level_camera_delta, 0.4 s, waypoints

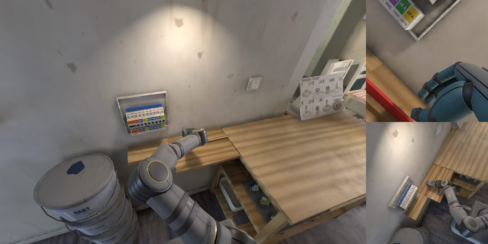R 14 591 599, -8 96 27, -27 -29 92, 17, tips 13 25 104, 18 54 105, 4 54 105. Base. Head -17 38. Camera 1526, 0 62 78, 100 0 0

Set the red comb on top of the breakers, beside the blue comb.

R497554515499500500499t500500500i500500500 E501500
